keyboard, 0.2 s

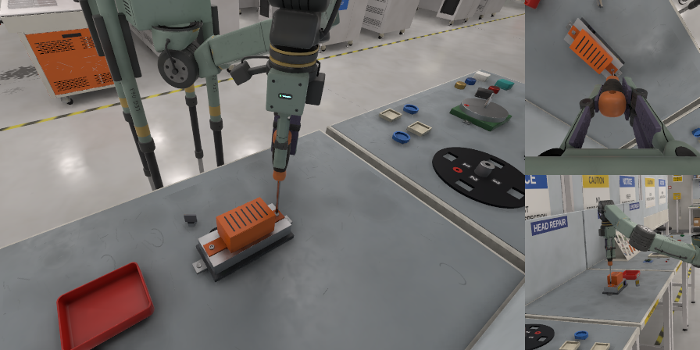R 45 282 373, 0 100 0, 22 0 98, 31. Base. Camera 499, 3 67 74, 100 -4 0

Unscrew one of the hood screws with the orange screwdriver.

> d1 f1 w2 e23 x31
